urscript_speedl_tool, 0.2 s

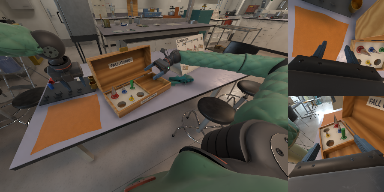R 41 322 564, -83 36 -42, -45 0 89, 110. L -343 298 395, -12 97 23, 88 0 48, 58. Base. Head -29 43. Camera 464, 0 68 73, 100 0 0

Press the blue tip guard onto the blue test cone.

speedl(in_tool([0.000, 0.000, 0.000, 0.00, 0.00, 0.00]), a=5) # right
rq_move(0) # right
speedl(in_tool([0.118, -0.175, 0.048, 0.00, 0.00, 0.00]), a=5) # left
rq_move(120) # left
set_base([0.000, 0.000, 0.00])
set_head([0.00, 0.00])
